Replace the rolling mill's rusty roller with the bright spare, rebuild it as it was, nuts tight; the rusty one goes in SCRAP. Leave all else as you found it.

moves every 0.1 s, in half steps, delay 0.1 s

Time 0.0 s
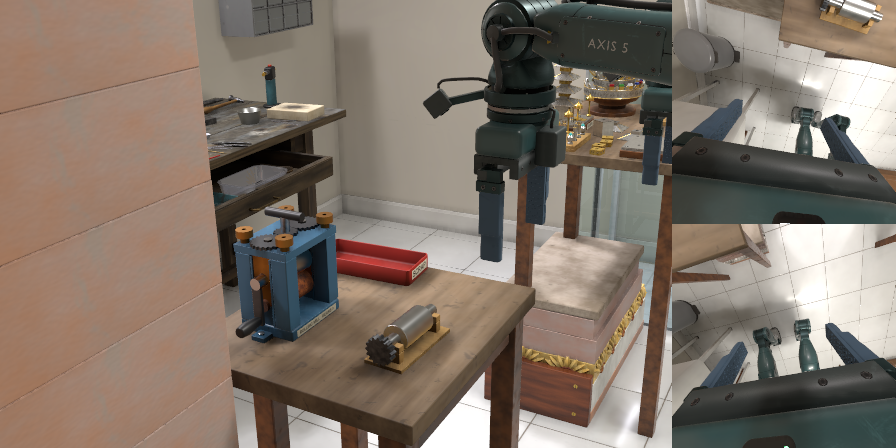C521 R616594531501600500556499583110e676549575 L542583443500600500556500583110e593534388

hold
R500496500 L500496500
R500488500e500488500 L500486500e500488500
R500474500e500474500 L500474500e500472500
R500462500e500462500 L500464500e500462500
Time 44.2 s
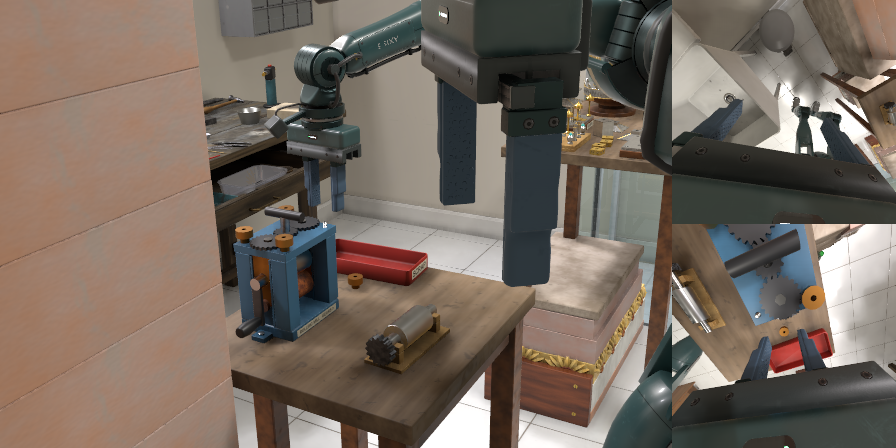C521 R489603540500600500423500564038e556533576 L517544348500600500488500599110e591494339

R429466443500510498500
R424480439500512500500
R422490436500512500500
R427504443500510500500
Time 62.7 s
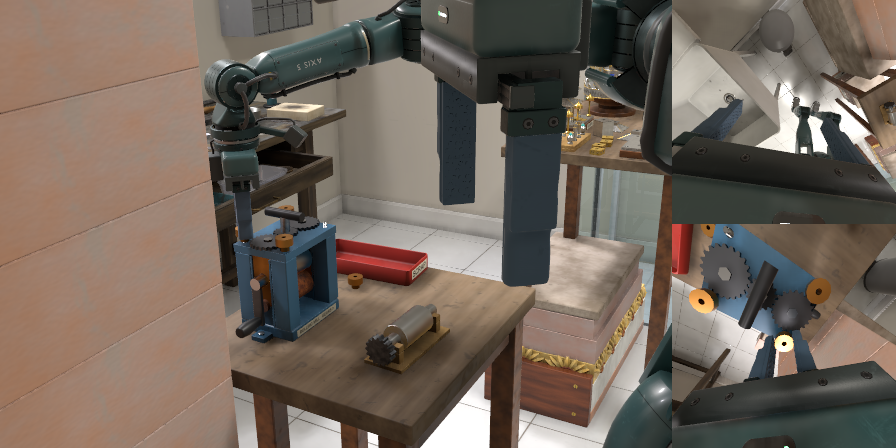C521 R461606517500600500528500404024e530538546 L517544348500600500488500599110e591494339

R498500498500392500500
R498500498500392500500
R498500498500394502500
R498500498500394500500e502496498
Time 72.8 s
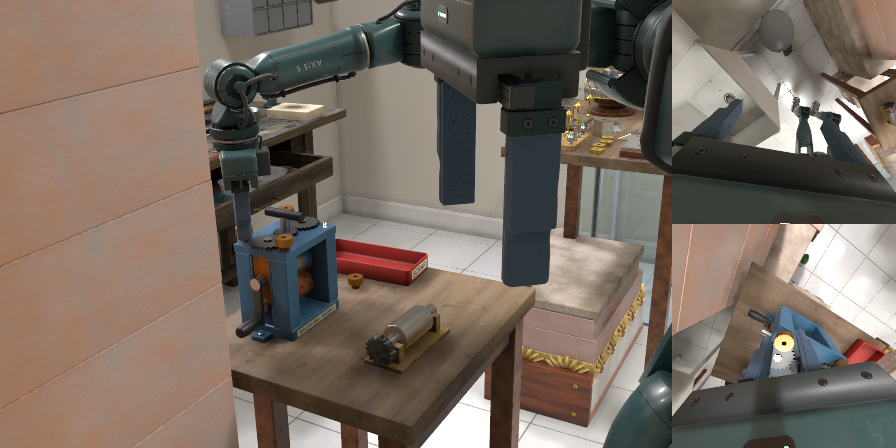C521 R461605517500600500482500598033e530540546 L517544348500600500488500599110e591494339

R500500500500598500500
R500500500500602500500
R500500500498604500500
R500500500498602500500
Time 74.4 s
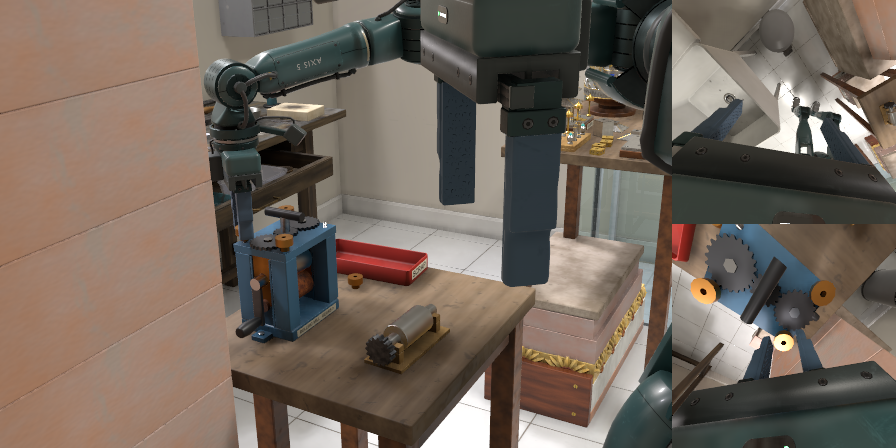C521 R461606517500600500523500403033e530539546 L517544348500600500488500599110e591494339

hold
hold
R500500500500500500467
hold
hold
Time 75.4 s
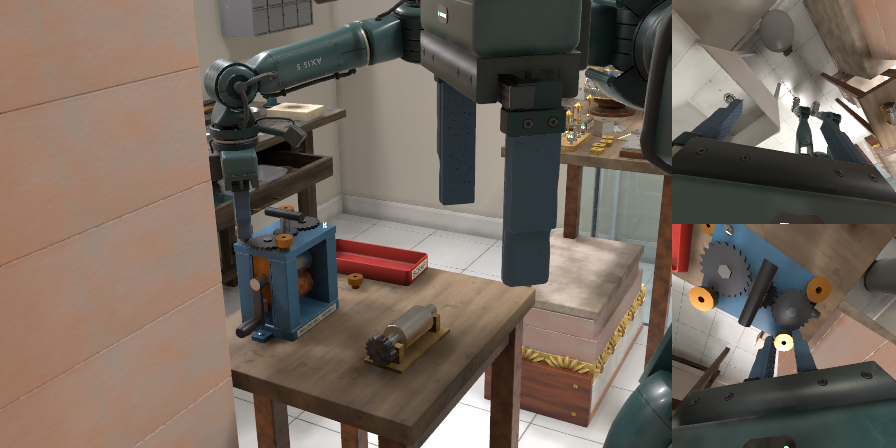C521 R461606517500600500522500402024e530539546 L517544348500600500488500599110e591494339

R500500500500402500500e502496500
R500500500500394500500
R500500500500394500500
R500500500500392500500
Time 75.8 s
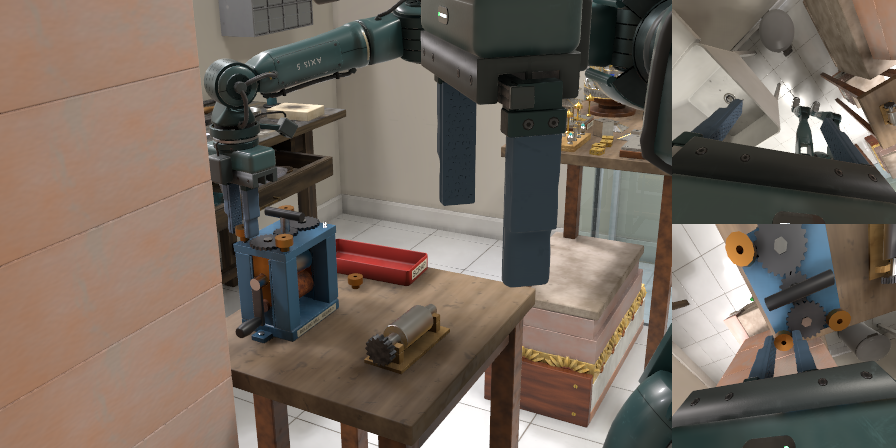C521 R461605517500600500581500442024e530538546 L517544347500600500488500599110e591494339

R500500500500394500500
R500500500500394500500
R500500500500392500500
R500500500500392500500
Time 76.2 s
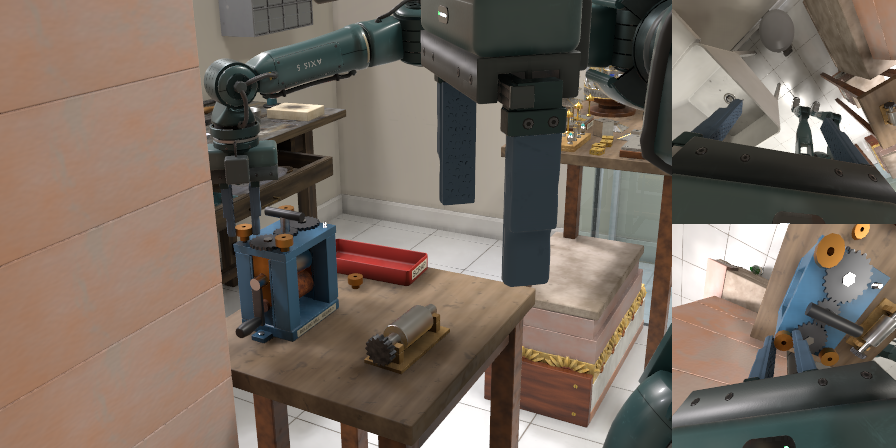C521 R461605517500600500598500520024e530540546 L517544348500600500488500599110e591494339

R500500500500394500500
R498500500500392502500
R498500500500392502500
R500500500500394500500e498496500
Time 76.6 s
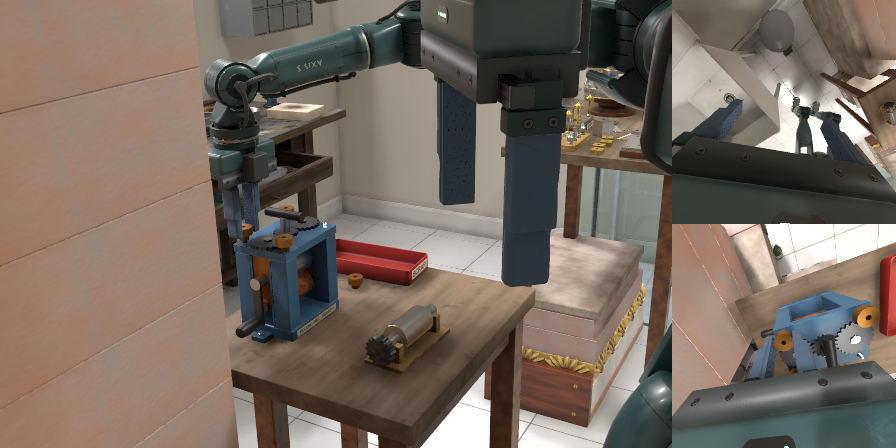C521 R461605517500600500553500585024e530540546 L517544348500600500488500599110e591494339

R500498500500418500500
R498492500500462500500
R498490500
hold
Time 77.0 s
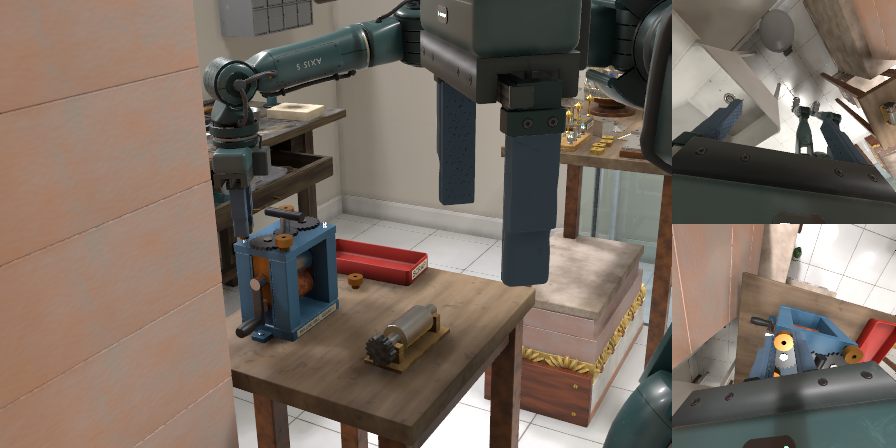C521 R461605517501600500507500600024e530540546 L517544348500600500488500599110e591494339

hold
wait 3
R502500500
hold
hold
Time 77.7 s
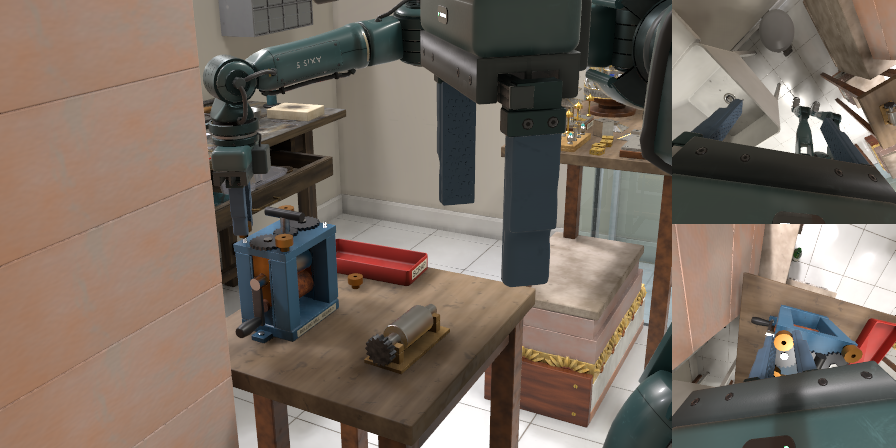C521 R461604517500600500508500600024e530540546 L517544348500600500488500599110e591494339

hold
R506468501500506500500
R518438501500512500500
R549434499500516500500
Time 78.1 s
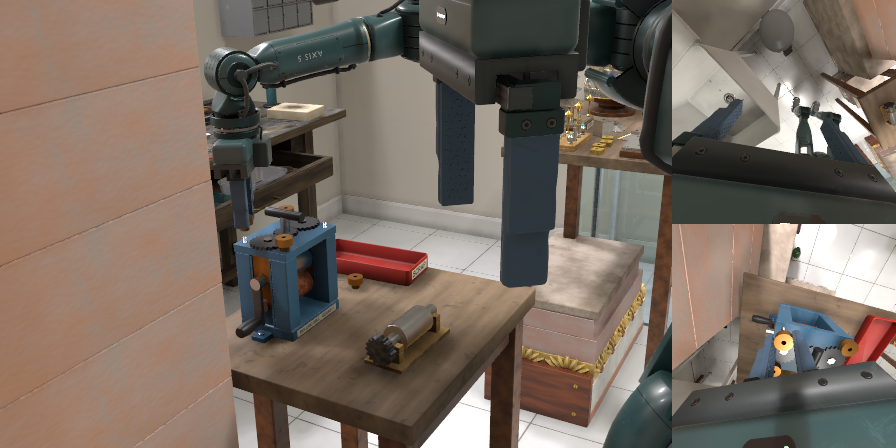C521 R462599517500600500511500599024e530538547 L517544348500600500488500599110e591494339

R581452499500518500500
R597478500500520500500
R603504499500520498500
R599534498500520498500
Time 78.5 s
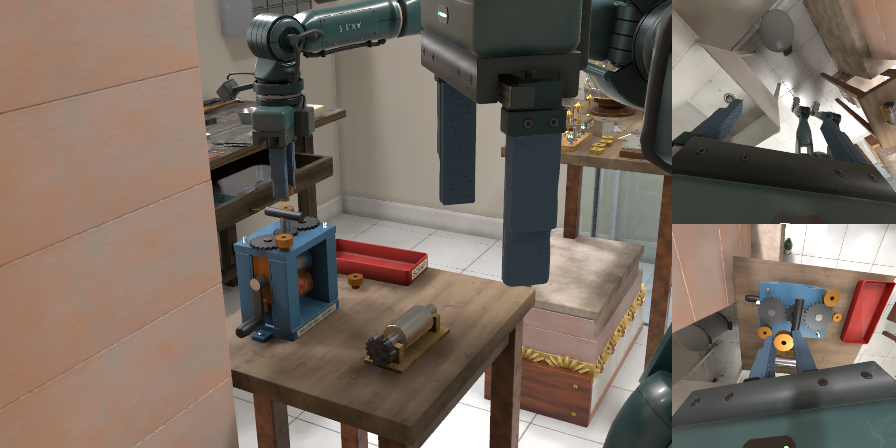C521 R477591517499600500523500597024e539533560 L517544348500600500488500599110e591494339

R591554499498518498500e546514547
R581572497498518498500e537516536
R573582498500520498500
R565586499500520498500
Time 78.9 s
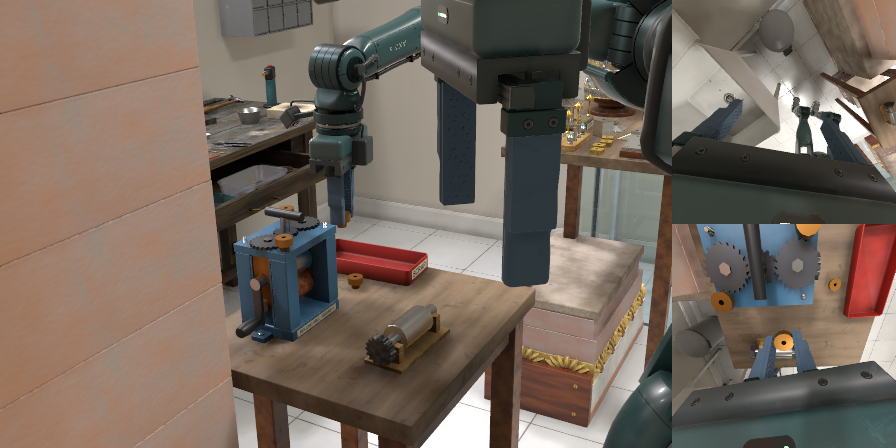C521 R499604517500600500539500592024e549536571 L517544348500600500488500599110e591494339

R561588501500518500500
R555592500500518500500
R549594499500516500500
R534592501
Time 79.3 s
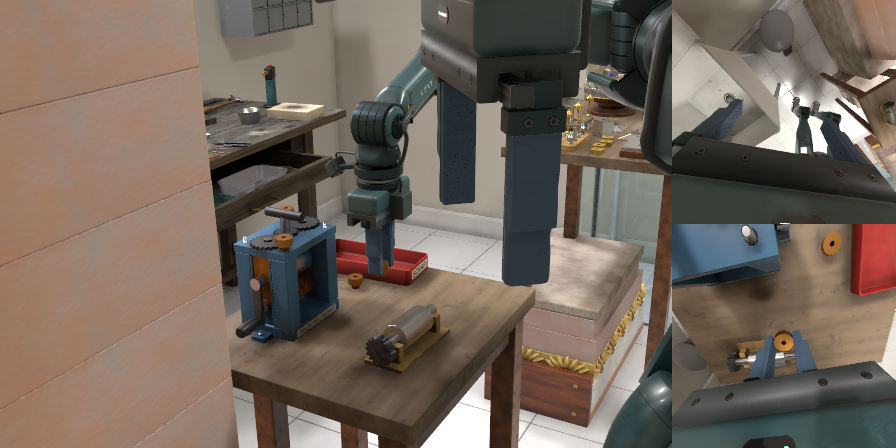C521 R512624517500600500552500586024e553543574 L517544348500600500488500599110e591494339

R520586501500502500500
R508564499e488520488
R502540498e489510490
R500518502
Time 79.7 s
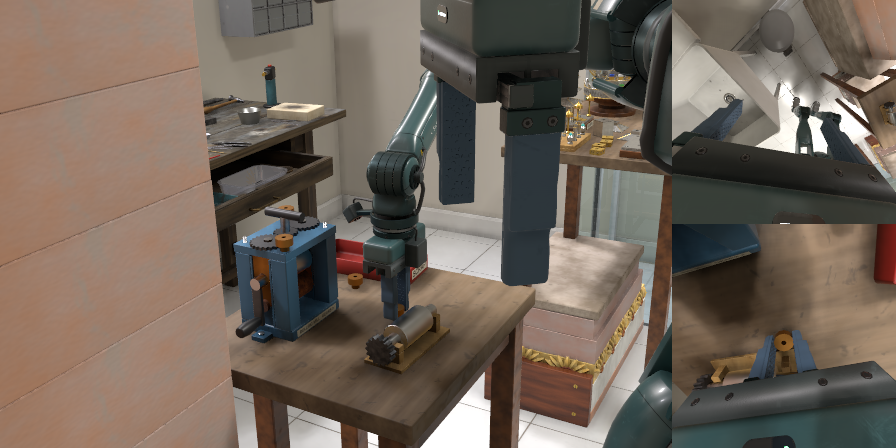C521 R516641517500600500554500584024e552549573 L517544348500600500488500599110e591494339

hold
hold
hold
R500508500500500500514
hold
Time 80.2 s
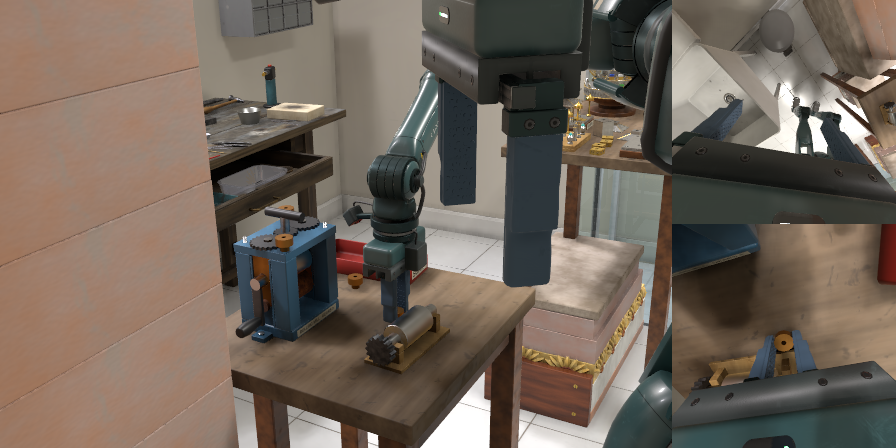C521 R516641517500600500554500584024e552550572 L517544347500600500488500599110e591494339

hold
R500498500
R500482500
R500456502
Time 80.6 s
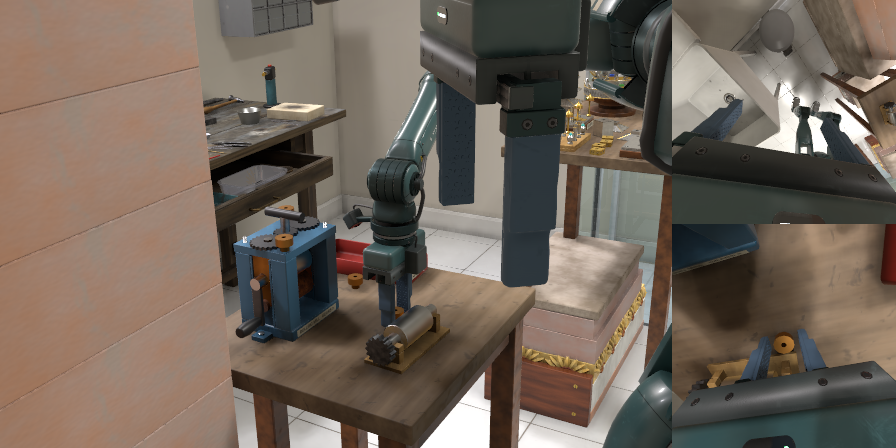C521 R516642517500600500554500584038e551550572 L517544348500600500488500599110e591494339

R496438501500506500500
R489432505500518500500
R487438508500544500500
R484446510498578500500
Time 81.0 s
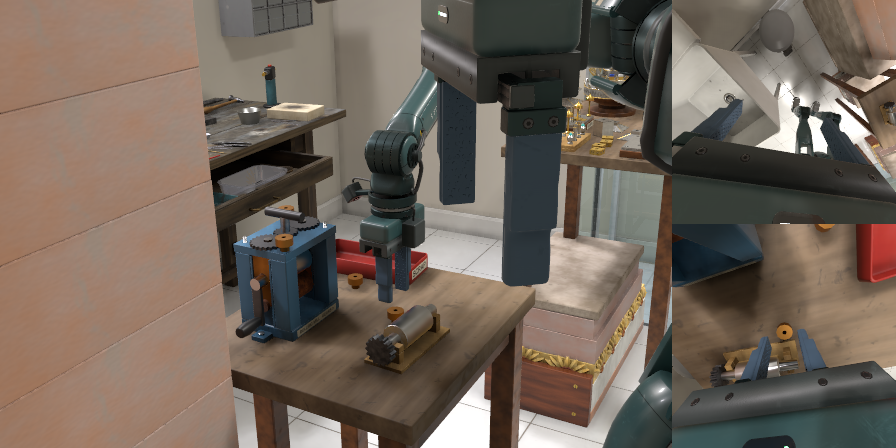C521 R515630517500600500559500581038e554546575 L517544348500600500488500599110e591494339

R482454510498600500500e504484503
R480456511500606500500
R478456511500606500500
R478458511500608500500
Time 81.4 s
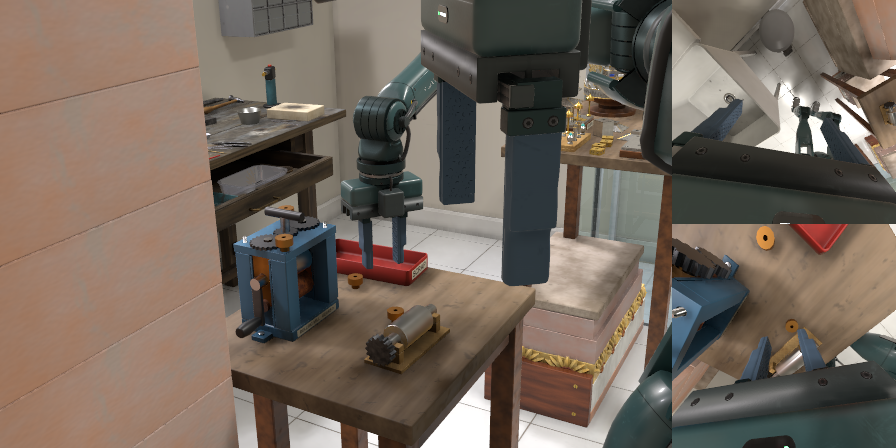C521 R511619520500600500597500525038e556542576 L517544348500600500488500599110e591494339

R478458511500608500500
R476460513500606500500e498486500
R472462514498608500500e498486500
R469466518498606500500e497490495
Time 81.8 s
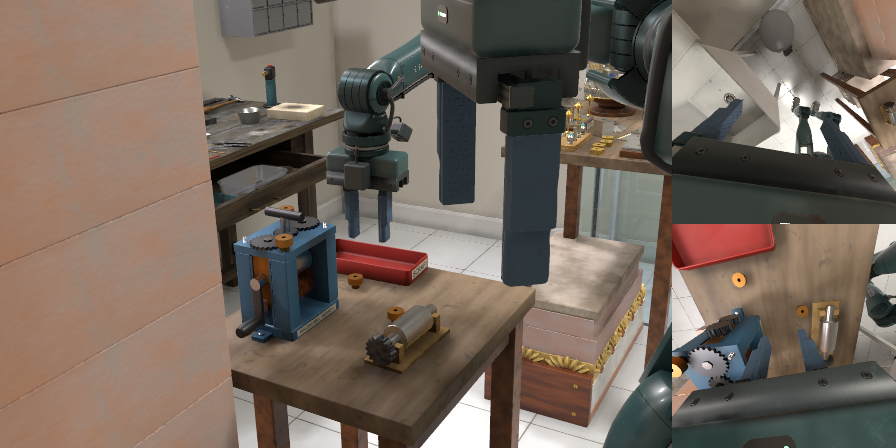C521 R506610522500600500584500446038e557540576 L517544348500600500488500599110e591494339

R467470520500606500500e491490493
R465472519500606500500
R463474521500608500500
R462480523500608500500
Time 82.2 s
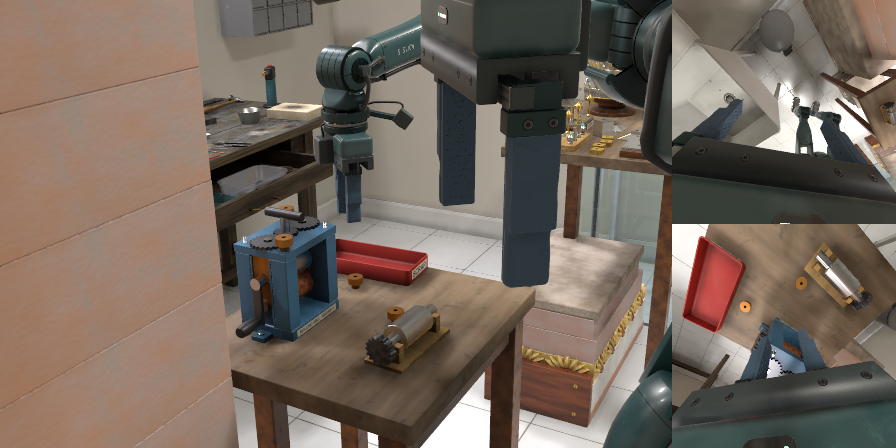C521 R499603526500600500517500402038e555538576 L517544348500600500488500599110e591494339

R458482522500606500500
R459484520500606500500
R458486522500606500500e482490485
R458490522500606500500e484486486
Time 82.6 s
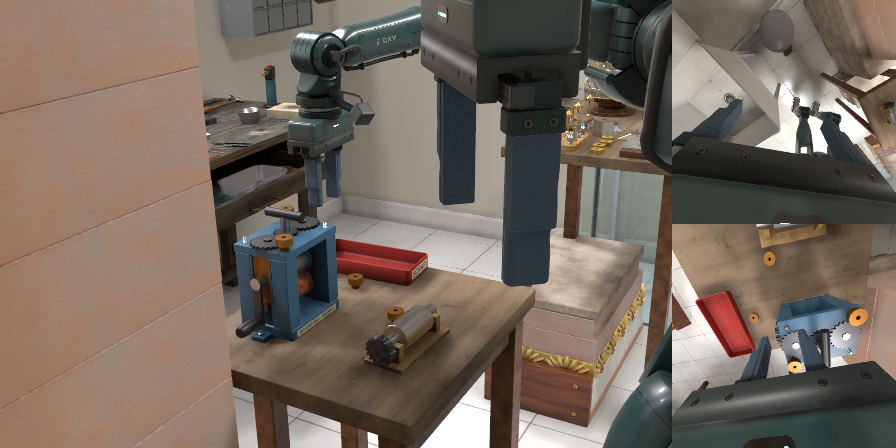C521 R490598531500600500439500421038e552538573 L517544348500600500488500599110e591494339

R458492524500606500500e478496483
R458498524500606500500e480502483
R460510523500608500500e482504483
R469526518500606500500e480508483
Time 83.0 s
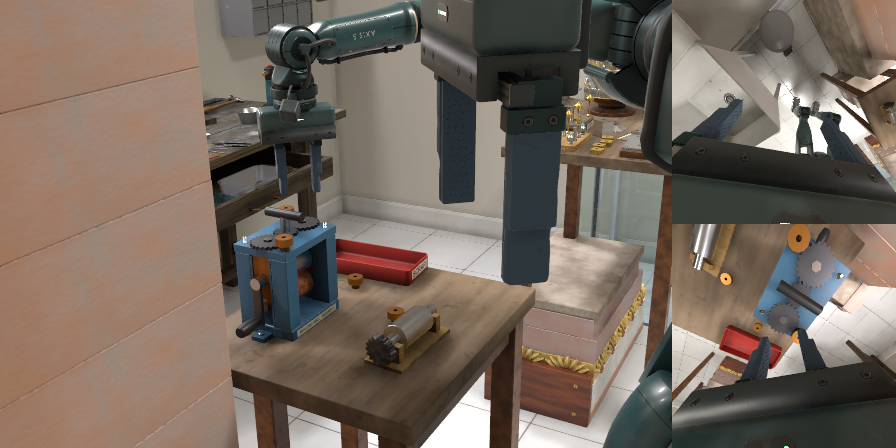C521 R480597537500600500400500490038e548536570 L517544348500600500488500599110e591494339

R478536511500606500500e488512488
R489544507500604500500e493514493
R498536502500578500500e498510498
R500516500500536500500
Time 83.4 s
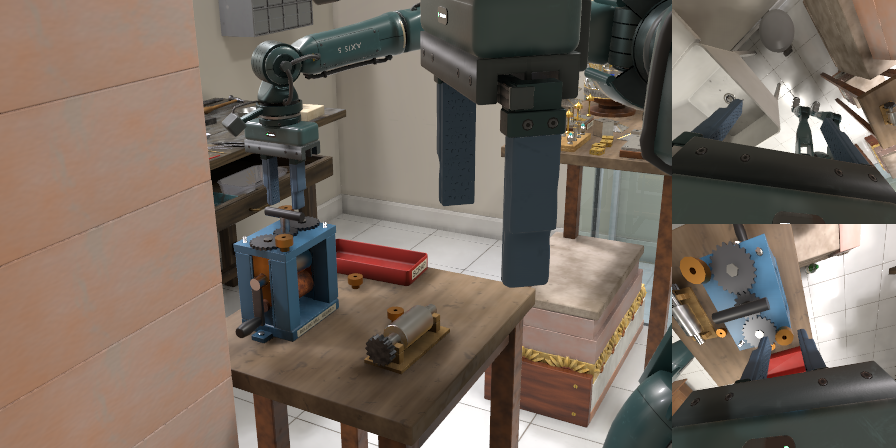C521 R475604539500600500424500565038e545539567 L517544348500600500488500599110e591494339

R500502500500508500500
hold
hold
hold
R500500498500500500462
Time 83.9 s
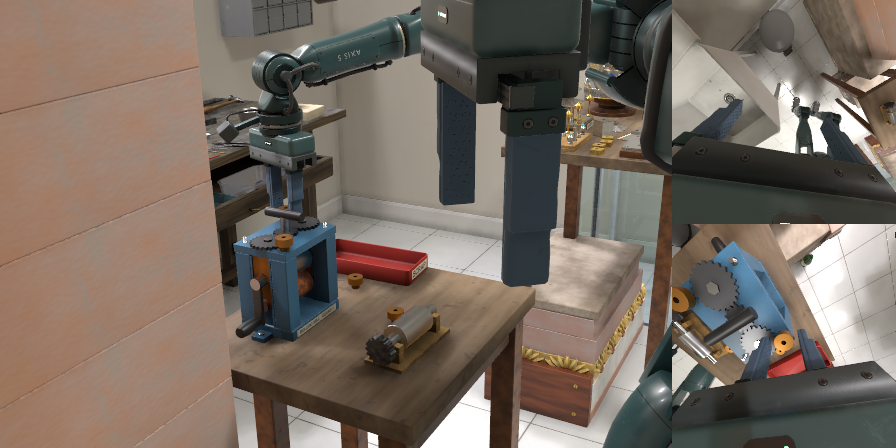C521 R475606539500600500436500577038e544539567 L517544348500600500488500599110e591494339

hold
hold
R500500498500492500500
R500500498500454500500
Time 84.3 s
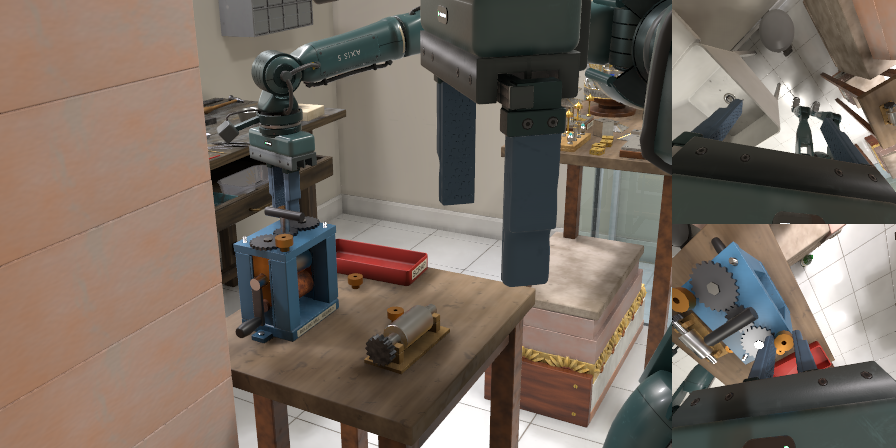C521 R475606539500600500436500577025e544539567 L517544348500600500488500599110e591494339

R500500498500414500500
R500500498500394500500
R500500498500392500500
R500500498500392500500
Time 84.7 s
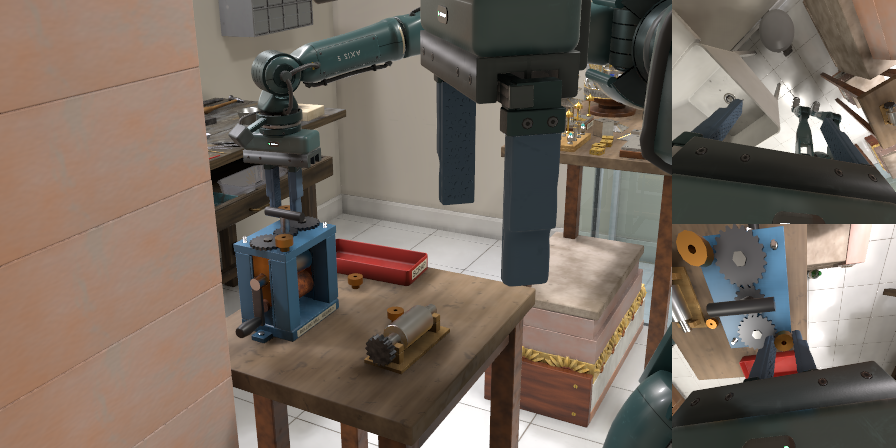C521 R475606539500600500409500542024e544540567 L517544348500600500488500599110e591494339

R500500498500392502500
R500500498500390502500e500496502
R500500498500392502500
R500500498500392502500
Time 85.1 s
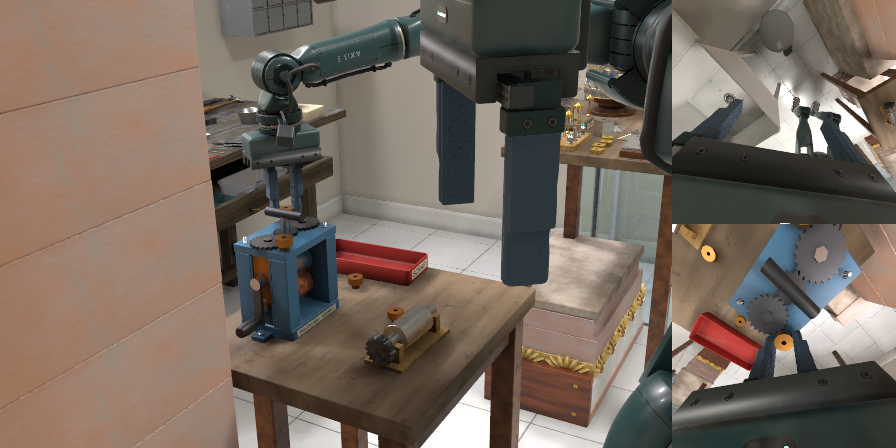C521 R475606539500600500412500452024e544540567 L517544348500600500488500599110e591494339

R500500498500392500500
R500500498500392500500
R500500498500392502500
R500500498500392502500
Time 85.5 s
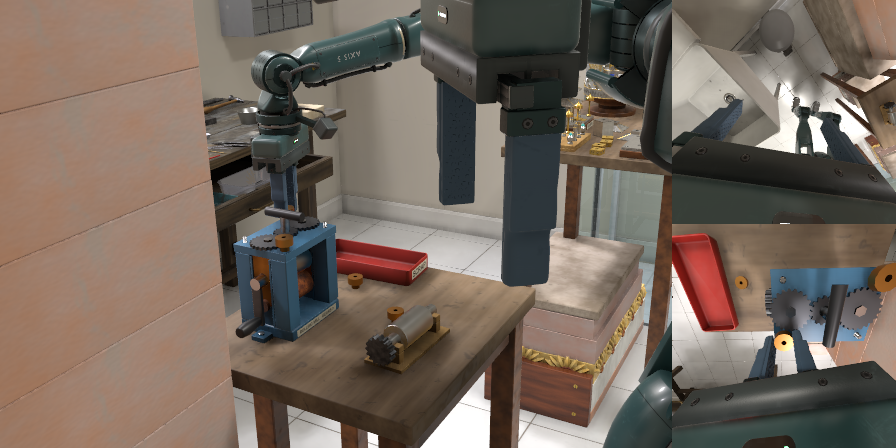C521 R475606539500600500475500403024e544540567 L517544348500600500488500599110e591494339

R500500498500392500500e498496500
R500500498500392500500
R500500498500392500500
R500500498500392500500
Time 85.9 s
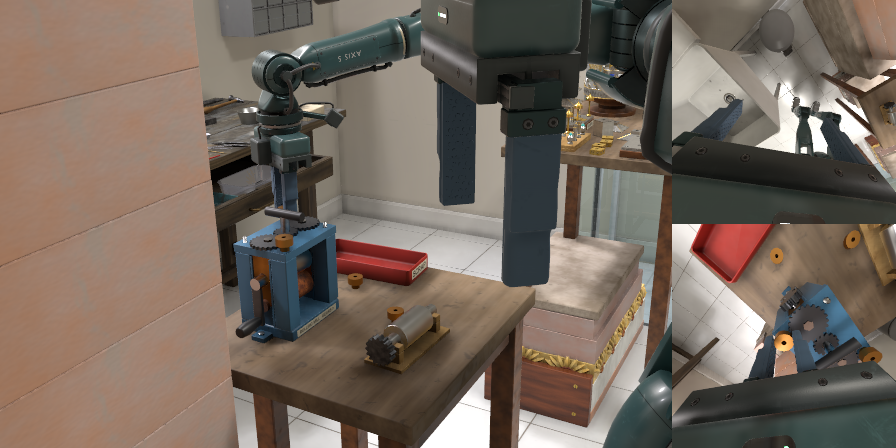C521 R475606539500600500555500416024e545540567 L517544348500600500488500599110e591494339

R500500498500392500500
R500500498500392500500
R500500498500392500500
R500500498500392500500e498494500
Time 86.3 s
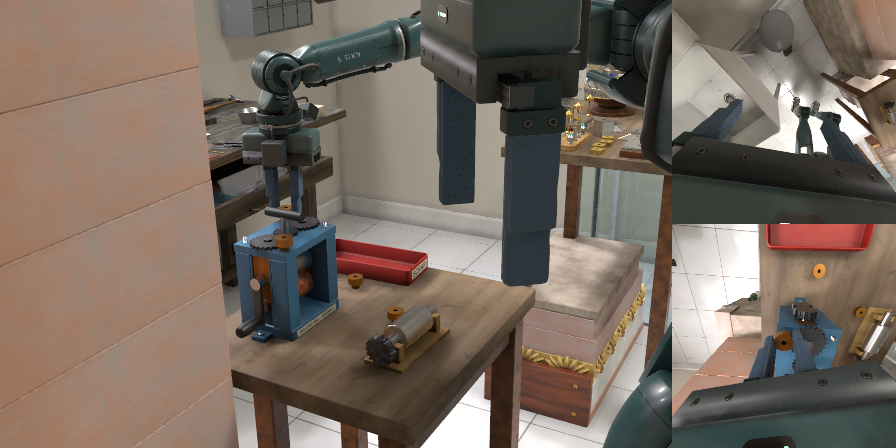C521 R475606539500600500599500483024e545541567 L517544348500600500488500599110e591494339

R500500498500392502500
R500500498500392502500
R500500498500394500500
R500500498500392500500
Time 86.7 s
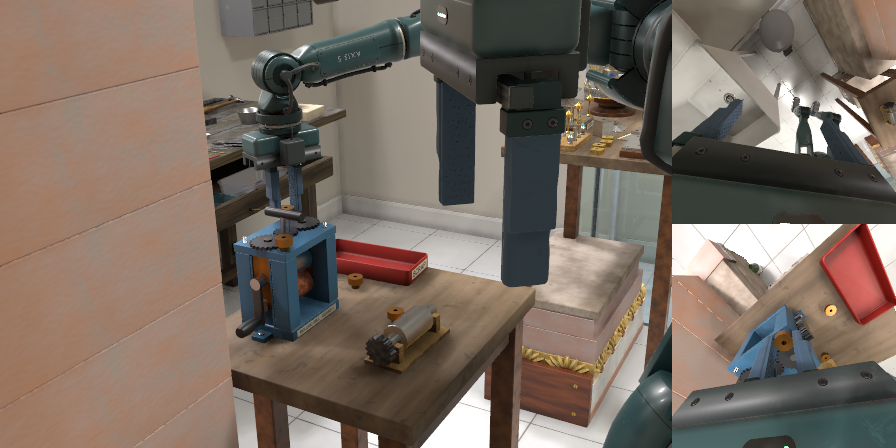C521 R475606539500600500579500561024e545541567 L517544348500600500488500599110e591494339

R500500498500392502500
R500500498500392502500
R500500498500400500500
R500500498500438500500
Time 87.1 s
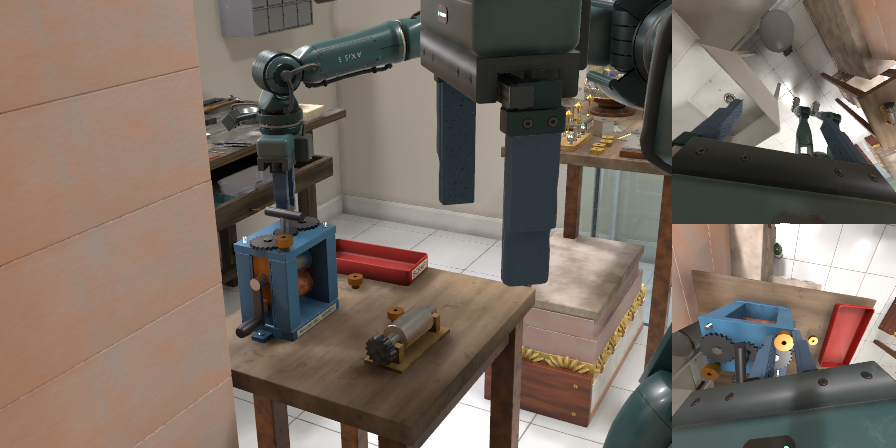C521 R475606539500600500509500600024e545541567 L517544348500600500488500599110e591494339

R500500498500478500500
hold
hold
R500500498500502500510
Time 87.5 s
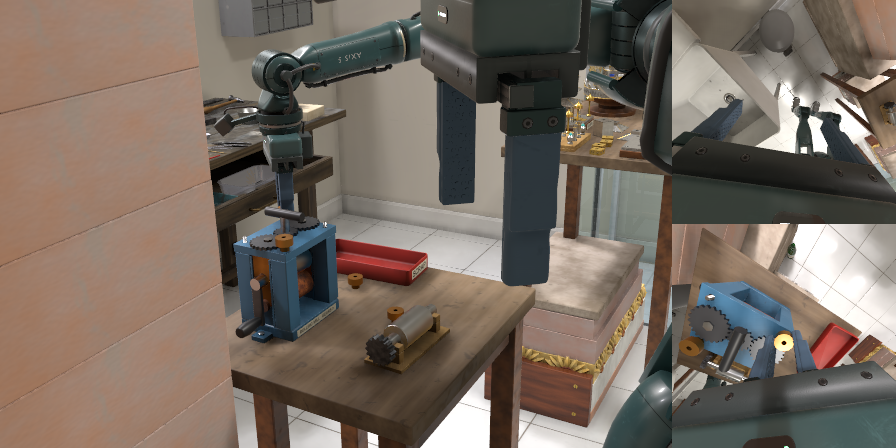C521 R475606539500600500480500598024e545542567 L517544348500600500488500599110e591494339

R500500498500502500509
hold
hold
R500502500500508500500
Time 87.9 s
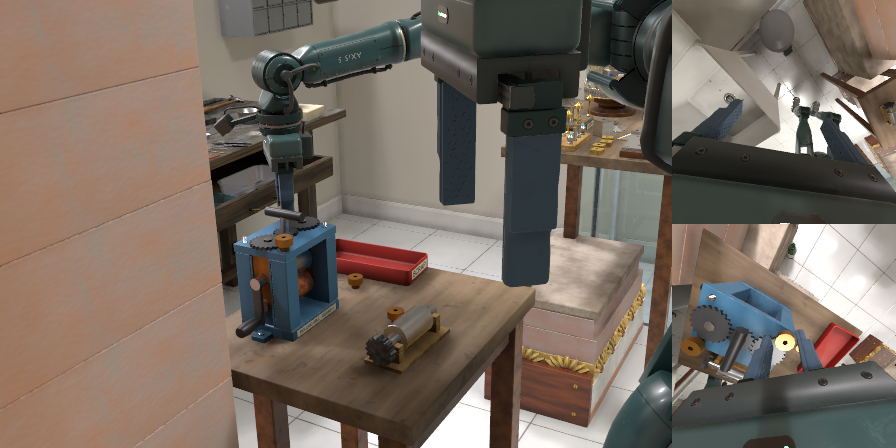C521 R475606539500600500481500598033e545542567 L517544347500600500488500599110e591494339

R500500500500546500500e498492500
R500500500500586500500
R500498500500602500500
R500500500500606500500
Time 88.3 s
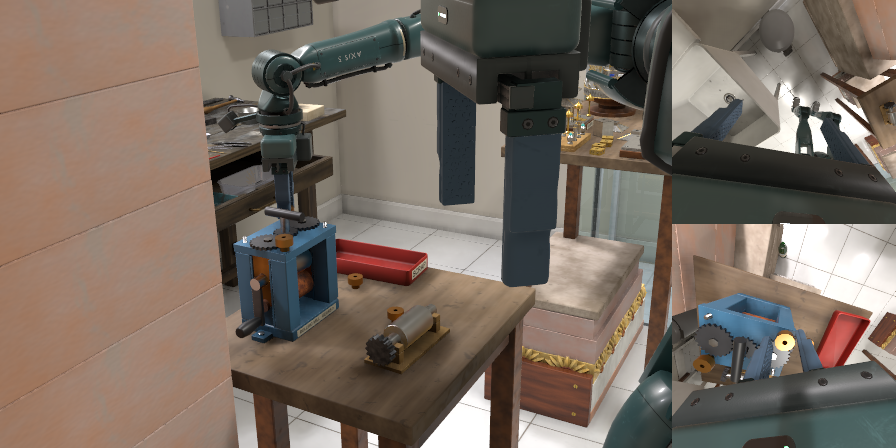C521 R475606539500600500505500600033e545541567 L517544348500600500488500599110e591494339

R500500500500608500500
R500500500498608500500
R500500500498608500500e502494502
R500500502500608500500
